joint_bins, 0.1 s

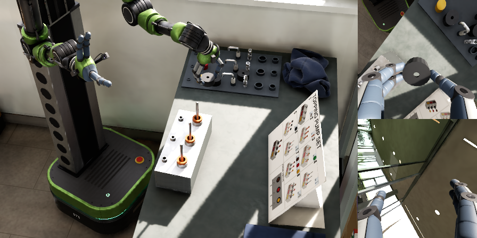R joints 21 -18 142 3 -30 -2, 491 -375 628, 68 -24 69, -65 24 72, 126, tips 0 -75 146, 12 74 147, -12 74 147. L joints -18 14 92 -39 -95 -110, 561 140 215, 0 1 -100, 50 87 1, 45, tips 0 31 145, 12 -32 146, -12 -32 147. Torso joints 791. Base. Camera 1338 -1191 1551, -40 58 -71, 84 55 -3

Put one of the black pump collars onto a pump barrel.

128 128 128 128 128 128 255 128 128 128 128 128 128 128 128 128 121 138 117 127 125 134 62 128 128 128 128 128 128 128 128 128 128 128 128 128
